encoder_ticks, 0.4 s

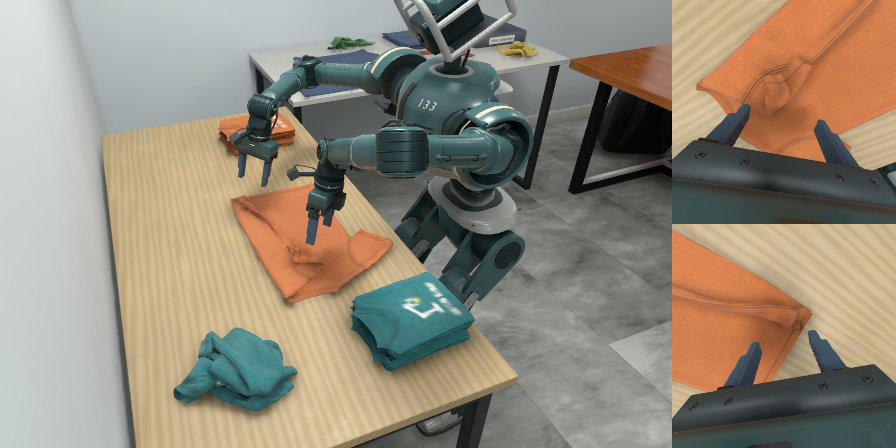R joints 76 59 -79 111 -106 83 8, 471 -260 868, 21 1 -98, 67 -73 14, 66. L joints 111 22 -117 119 -93 64 51, 384 54 872, 18 -1 -98, -68 -72 -12, 90. Torso joints 332. Base. Camera 723 1043 1619, -30 -76 -57, -93 36 0
2911,2716,1146,3306,837,2994,2143,66,3311,2298,712,3402,993,2778,2632,90,332,0,0,2048

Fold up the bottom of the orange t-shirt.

2944,2681,1111,3245,867,3000,1932,66,3301,2293,706,3352,1038,2777,2385,90,332,0,0,2048
